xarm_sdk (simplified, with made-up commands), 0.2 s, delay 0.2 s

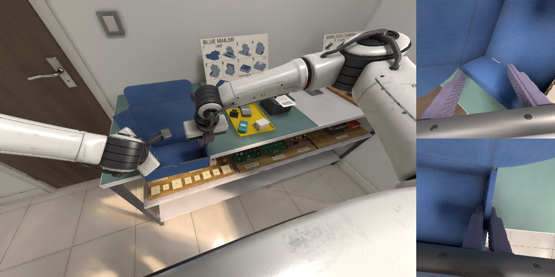R 480 -108 886, 26 -1 -96, -2 -100 0, 9. L 498 103 913, 63 8 -77, -67 -44 -59, 79. Base. Head -17 49. Camera 145 -23 1324, 63 -20 -75, -30 -95 0
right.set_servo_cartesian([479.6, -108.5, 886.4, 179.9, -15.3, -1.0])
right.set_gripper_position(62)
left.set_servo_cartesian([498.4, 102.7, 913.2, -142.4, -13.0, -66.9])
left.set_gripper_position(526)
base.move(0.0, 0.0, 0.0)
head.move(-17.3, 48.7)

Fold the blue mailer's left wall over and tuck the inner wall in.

right.set_servo_cartesian([479.1, -109.0, 886.3, 179.9, -15.1, -0.5])
right.set_gripper_position(47)
left.set_servo_cartesian([501.1, 100.2, 913.5, -138.9, 0.1, -78.8])
left.set_gripper_position(524)
base.move(0.1, -0.1, 0.0)
head.move(-17.2, 48.7)
